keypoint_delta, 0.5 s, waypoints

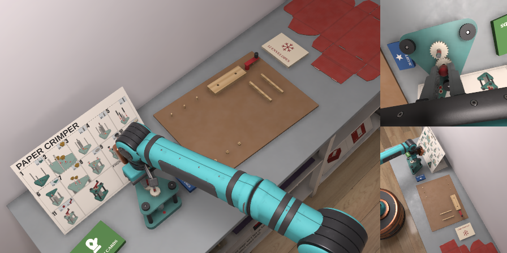R -216 1243 667, 0 100 0, -76 0 -65, 16. Camera 1403, -6 82 57, 100 7 0

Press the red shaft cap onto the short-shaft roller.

R500510500496500496502500502
